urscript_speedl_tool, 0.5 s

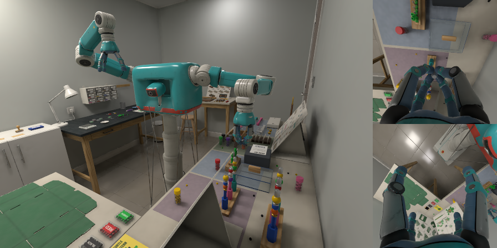R -365 -22 917, 0 100 0, 85 0 -53, 126, tips 0 -73 123, 72 0 123, 0 72 123, -72 0 123. L 217 288 660, -1 100 0, 94 1 33, 7, tips 0 10 123, 11 0 123, 0 -10 123, -10 0 123. Base. Camera 496, -1 29 96, 100 5 0

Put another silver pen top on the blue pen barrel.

speedl(in_tool([-0.001, 0.000, 0.000, 0.00, 0.00, 0.00]), a=5) # right
rq_move(0) # right
set_thumb([0.000, 0.000, 0.000]) # right
set_index([0.000, 0.000, 0.000]) # right
set_middle([0.000, 0.000, 0.000]) # right
set_ring([0.000, 0.000, 0.000]) # right
speedl(in_tool([-0.141, -0.190, 0.006, -0.02, 0.00, -0.05]), a=5) # left
rq_move(255) # left
set_thumb([0.000, 0.000, 0.000]) # left
set_index([0.000, 0.000, 0.000]) # left
set_middle([0.002, 0.000, 0.002]) # left
set_ring([0.000, 0.000, 0.000]) # left
set_base([0.000, 0.000, 0.000])
